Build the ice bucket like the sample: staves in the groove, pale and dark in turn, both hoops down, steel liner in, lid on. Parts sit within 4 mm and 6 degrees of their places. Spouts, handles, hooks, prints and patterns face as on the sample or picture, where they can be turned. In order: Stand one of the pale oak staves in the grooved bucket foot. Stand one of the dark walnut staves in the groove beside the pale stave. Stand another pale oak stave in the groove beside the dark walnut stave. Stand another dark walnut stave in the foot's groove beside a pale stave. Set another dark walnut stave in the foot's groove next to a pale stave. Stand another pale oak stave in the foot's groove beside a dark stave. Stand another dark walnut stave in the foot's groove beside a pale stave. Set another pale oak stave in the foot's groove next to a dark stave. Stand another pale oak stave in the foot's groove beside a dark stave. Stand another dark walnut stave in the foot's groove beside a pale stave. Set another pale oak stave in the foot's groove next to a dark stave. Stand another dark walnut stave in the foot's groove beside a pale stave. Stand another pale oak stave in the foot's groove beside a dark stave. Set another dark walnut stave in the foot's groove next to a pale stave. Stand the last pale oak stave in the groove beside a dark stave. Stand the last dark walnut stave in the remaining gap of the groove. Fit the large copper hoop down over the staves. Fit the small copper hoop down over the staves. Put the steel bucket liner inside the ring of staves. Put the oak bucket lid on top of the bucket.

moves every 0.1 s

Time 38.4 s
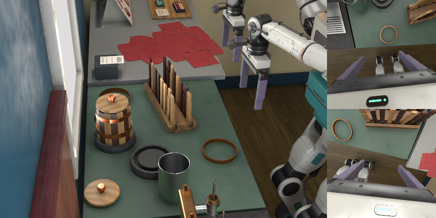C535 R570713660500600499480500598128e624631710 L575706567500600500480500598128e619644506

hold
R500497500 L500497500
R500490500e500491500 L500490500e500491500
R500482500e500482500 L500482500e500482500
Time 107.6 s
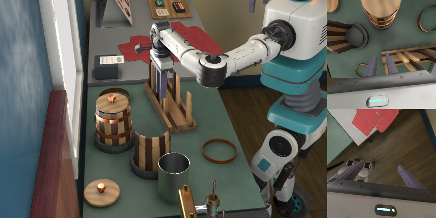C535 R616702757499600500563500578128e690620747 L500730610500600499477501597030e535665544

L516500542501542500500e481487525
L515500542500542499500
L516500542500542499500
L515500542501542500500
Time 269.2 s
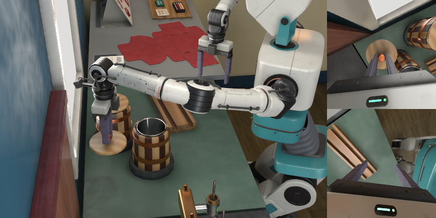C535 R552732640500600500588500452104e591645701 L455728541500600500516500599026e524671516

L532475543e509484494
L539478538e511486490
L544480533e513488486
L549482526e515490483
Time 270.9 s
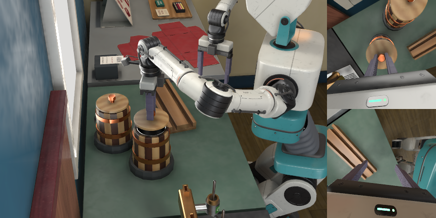C535 R552732640500600500588500452104e591645701 L489724563500600500516500599026e534666503

L499511500
L499511499
L500510499
L500509500
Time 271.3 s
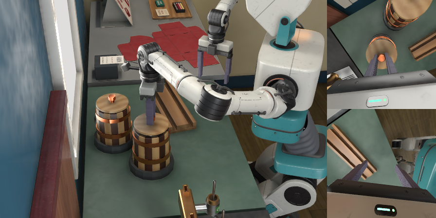C535 R552732640500600500588500452104e591645701 L489729563500600500516500599026e534668503

L500507501
L501504500
hold
L500500500
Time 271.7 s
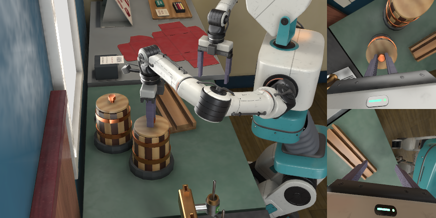C535 R552732640500600500588500452104e591645701 L489731563500600500516500599026e533669502

hold
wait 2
L500500500500500500540
L500499500500500500540
L500499500500500500540
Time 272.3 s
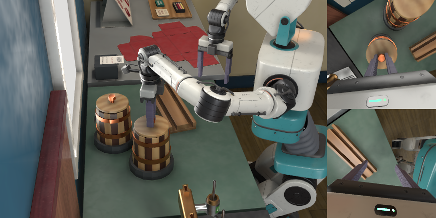C535 R552732640500600500588500452104e591645701 L489731563500600500516500599035e533668502

L500498500501500500540
L500498500500500500540
L500498500500500500540
L500494500500500500540e502495501
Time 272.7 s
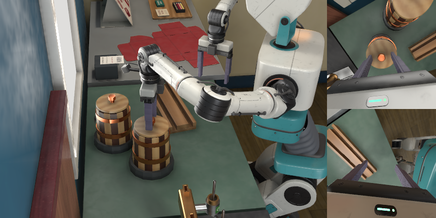C535 R552732640500600500588500452104e591645701 L489730563500600501516499599081e533668502

L501488500500500500540e502494501
L505479500500500500536e504492500
L512472498e507490498
L528473495e513493489
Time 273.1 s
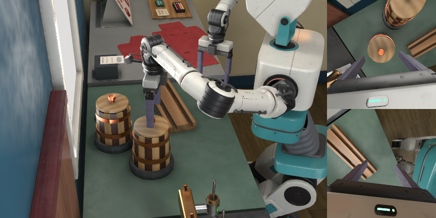C535 R552732640500600500588500452104e591645701 L493720562500600501516499599128e536665502

L544479493e518498480
L551483492e520501478
L551484492
L546486493
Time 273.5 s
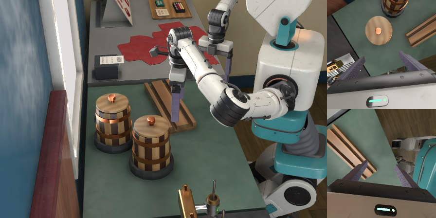C535 R552732640500600500588500452104e591645701 L515712559499600501516499599128e544665493

L538488494
L526492496
L515496498
L507499499
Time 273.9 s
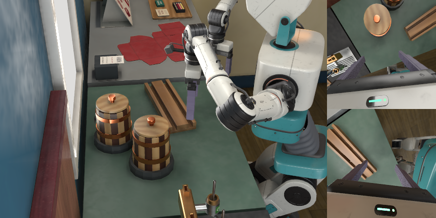C535 R552732640500600500588500452104e591645701 L525709557500600501516500599128e547666489

hold
hold
L500500500
hold
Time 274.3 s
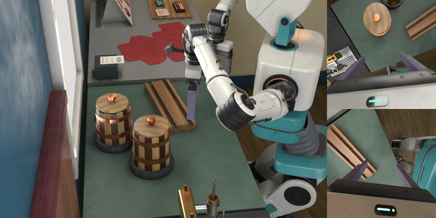C535 R552732640500600500588500452104e591645701 L525709557500600500516499599128e548666489

hold
hold
hold
hold
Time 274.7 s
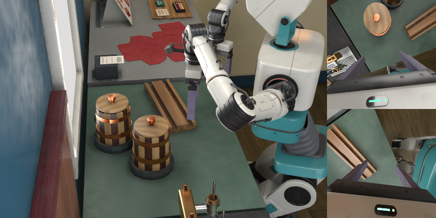C535 R552732640500600500588500452104e591645701 L525709557500600501516499599128e548666489

done
